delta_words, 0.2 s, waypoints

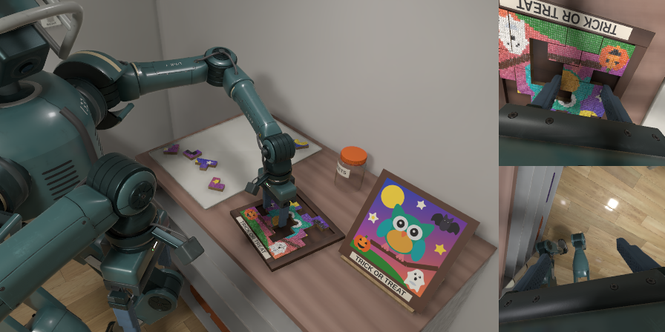R -145 506 349, 0 100 0, -20 0 -98, 110. L 71 732 745, 0 100 0, -49 0 87, 66. Base. Camera 756, 0 61 79, 100 -1 0

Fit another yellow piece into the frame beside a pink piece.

R right 0 L down 1 tipaway 0 open 4 B500500500
